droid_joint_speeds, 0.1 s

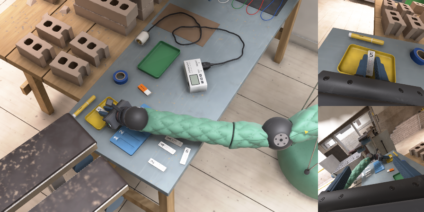R joints -7 82 20 133 61 -21 -132, 671 -387 317, 86 51 -7, 47 -83 -30, 110. L joints 69 -6 -41 36 -111 49 -40, 1131 -205 29, 45 -71 -54, -84 -54 0, 19. Torso joints 548. Camera 1200 737 1424, -16 -53 -83, -94 34 -3

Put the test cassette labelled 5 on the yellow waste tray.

[0.00, 0.00, 0.00, 0.00, 0.00, 0.00, 0.00, 0.00, -0.01, -0.01, 0.00, -0.02, 0.01, -0.02, -0.03, 1.00, 0.001]
